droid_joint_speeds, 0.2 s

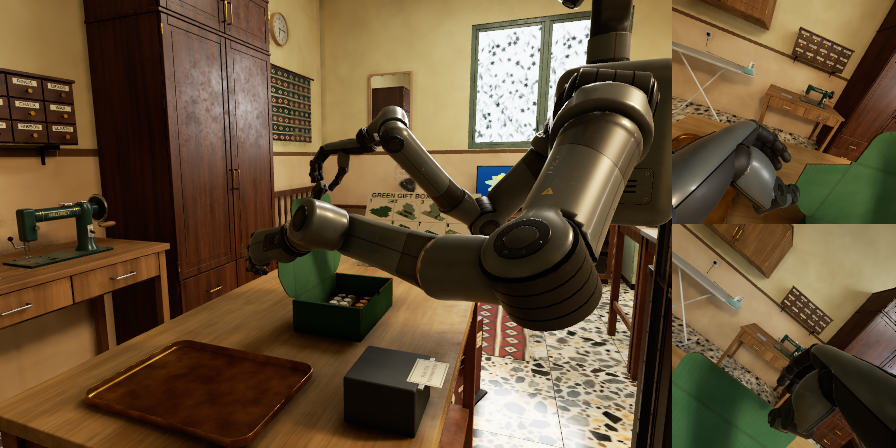R joints 35 13 -26 111 -6 -84 35, 641 -74 340, 40 1 -91, 91 3 40, 31, tips 17 23 124, 26 71 125, 6 71 124, -15 71 121. L joints 11 55 -28 113 32 -29 92, 621 182 201, 30 -78 -55, -93 -36 1, 31, tips 17 -23 124, 26 -71 124, 6 -70 125, -15 -71 121. Torso joints 694. Camera 149 899 400, 42 -89 -15, -91 -42 -1

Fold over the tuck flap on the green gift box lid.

[0.00, -0.01, -0.01, 0.01, -0.01, -0.01, 0.00, 0.67, 0.000, 0.000, 0.000, 0.000, 0.000, 0.000, 0.000, 0.000, 0.000, 0.000, 0.000, 0.000, 0.04, -0.24, 0.04, -0.16, -0.18, 0.05, 0.05, 0.68, 0.000, 0.000, 0.000, 0.000, 0.000, 0.000, 0.000, 0.000, 0.000, 0.000, 0.000, 0.000, 0.000]
